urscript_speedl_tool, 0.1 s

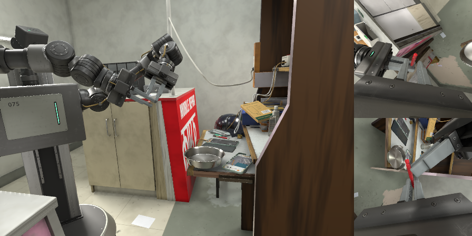R -92 85 651, 85 51 12, 49 -85 19, 7. L -89 74 690, -34 71 -62, 85 51 12, 22. Camera 337, -1 21 98, 100 5 0

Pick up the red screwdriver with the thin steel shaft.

speedl(in_tool([-0.004, -0.003, -0.001, -0.03, -0.03, 1.83]), a=5) # right
rq_move(255) # right
speedl(in_tool([-0.056, -0.001, 0.008, 0.00, 0.00, 0.00]), a=5) # left
rq_move(203) # left
